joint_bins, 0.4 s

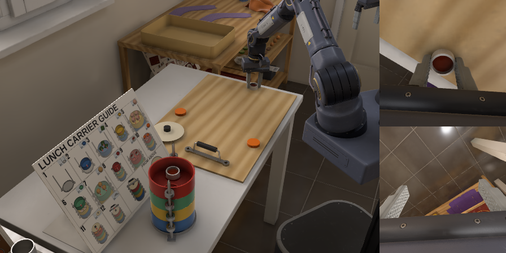R joints -12 9 -20 103 -18 67 0, 403 -307 278, 0 0 -100, 0 100 0, 110. L joints -26 68 -32 75 14 45 -22, 568 109 27, 0 0 -100, 40 92 0, 37. Torso joints 505. Base. Camera -680 1099 918, 72 -39 -58, -48 -88 -1

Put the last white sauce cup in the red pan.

128 128 128 128 128 128 128 255 119 106 120 142 127 138 124 71 128 128 128 128
